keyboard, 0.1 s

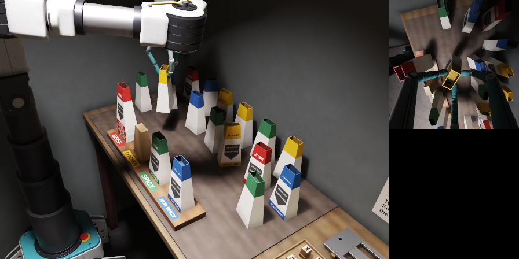R -85 537 1117, 0 100 1, 99 0 -17, 32, tips 0 -25 199, 17 12 199, -18 12 199. Base. Camera 1616, 2 58 82, 100 -3 0

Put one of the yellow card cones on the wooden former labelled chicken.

> a8 r12 s18 q6 x14
